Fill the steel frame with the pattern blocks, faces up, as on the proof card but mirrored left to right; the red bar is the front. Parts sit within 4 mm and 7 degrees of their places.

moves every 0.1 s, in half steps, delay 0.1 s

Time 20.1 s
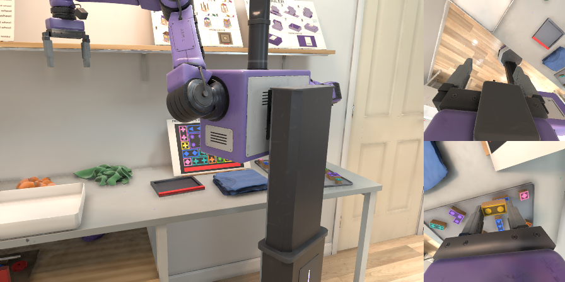C513 R564608635500600501490499600050e626526585 L393500485500600500572500570094e476456479

R390500391498538501500
R388500392498538501500
R389500393498538501500
R385500395499538503500e414462555
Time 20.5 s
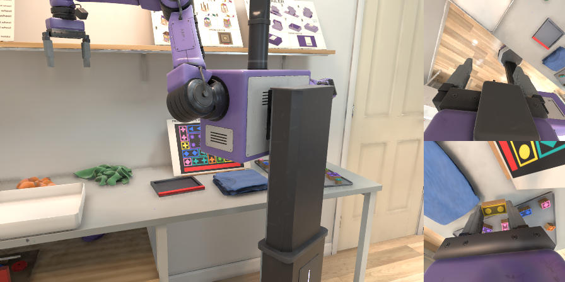C513 R547608619500600500511499599050e618521592 L393500485500600500572500570094e476456479

R386500397499540503500e399468555
R382500398499540503500e390474552
R381500401498538501500e377480549
R379500402498538501500
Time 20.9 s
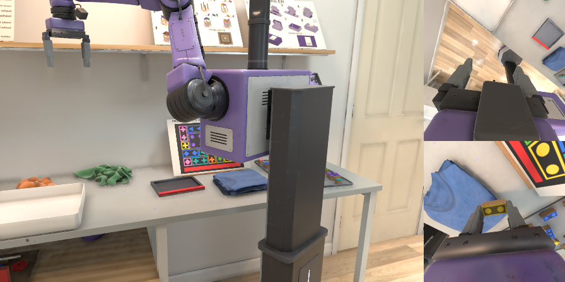C513 R531608606500600501529499596050e607517599 L393500485500600500572500570094e476456479

R377500402498538501500
R374500406499538503500
R373500406499538503500
R371500409499538503500
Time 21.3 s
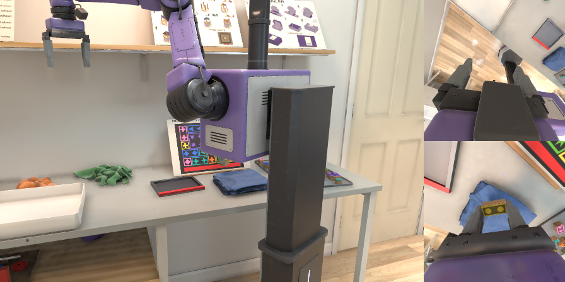C513 R510608590501600501550499587050e580515606 L393500485500600500572500570094e476456479

R371500409499538503500
R368500412498540501500
R367500413498540501500
R365500416499540503500
